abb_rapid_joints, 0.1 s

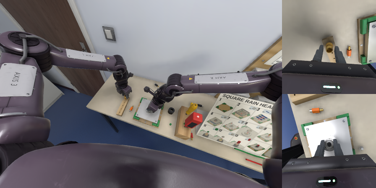R joints 97 26 -117 110 -46 -5 -81, 429 4 73, 11 32 -94, 95 -32 0, 25. L joints 103 33 -126 94 -60 8 -62, 502 190 60, 0 0 -100, -52 -85 0, 33. Torso joints 785. Base. Camera 129 12 636, 58 9 -81, 16 -99 0
T_ROB_R: MoveAbsJ [97.2,26.2,-116.9,109.7,-46.3,-5.1,-80.8], vmax, fine, tool0;
T_ROB_R: g_MoveTo 24.8;
T_ROB_L: MoveAbsJ [103.0,33.5,-126.3,94.2,-60.0,8.4,-61.7], vmax, fine, tool0;
T_ROB_L: g_MoveTo 32.9;
Set_torso [784.5];
Set_base [0.0,0.0,0.0];

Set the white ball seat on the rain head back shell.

T_ROB_R: MoveAbsJ [96.7,26.2,-117.2,109.4,-45.8,-5.5,-81.3], vmax, fine, tool0;
T_ROB_R: g_MoveTo 19.6;
Set_base [0.1,0.1,0.0];
